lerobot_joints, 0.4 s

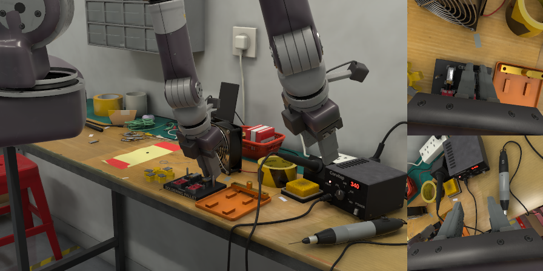R joints 20 38 19 105 103 26 66, 517 -259 176, 50 26 -82, -1 -95 -31, 44. L joints -32 49 37 83 -102 20 -27, 458 32 40, 39 16 -91, 37 -93 -1, 11. Torso joints 750. Base. Camera -43 -890 451, 44 85 -30, 89 -46 0
{"right_j1.pos": 20.4, "right_j2.pos": 37.8, "right_j3.pos": 18.9, "right_j4.pos": 104.9, "right_j5.pos": 103.2, "right_j6.pos": 25.7, "right_j7.pos": 65.8, "right_grip.pos": 47, "left_j1.pos": -31.8, "left_j2.pos": 49.1, "left_j3.pos": 37.4, "left_j4.pos": 82.7, "left_j5.pos": -101.8, "left_j6.pos": 20.4, "left_j7.pos": -26.9, "left_grip.pos": 11, "t1.pos": 750.3, "forward.pos": 0.0, "left.pos": 0.0, "turn_left.pos": 0.0}

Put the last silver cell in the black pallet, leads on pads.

{"right_j1.pos": 20.4, "right_j2.pos": 37.8, "right_j3.pos": 18.8, "right_j4.pos": 104.9, "right_j5.pos": 103.1, "right_j6.pos": 25.7, "right_j7.pos": 66.0, "right_grip.pos": 47, "left_j1.pos": -31.7, "left_j2.pos": 50.3, "left_j3.pos": 36.1, "left_j4.pos": 82.3, "left_j5.pos": -100.8, "left_j6.pos": 20.1, "left_j7.pos": -28.2, "left_grip.pos": 9, "t1.pos": 750.1, "forward.pos": -0.1, "left.pos": -0.1, "turn_left.pos": 0.0}
